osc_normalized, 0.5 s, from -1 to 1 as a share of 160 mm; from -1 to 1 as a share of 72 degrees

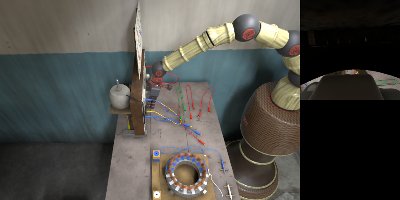R 799 -25 83, 18 -1 -98, -1 -100 0, 9. Base. Camera 764 782 984, 3 -68 -73, -100 -1 -3

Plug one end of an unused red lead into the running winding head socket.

[0.049, 0.000, 0.022, 0.002, -0.041, 0.002, 0.99, -0.002, 0.000, 0.000]
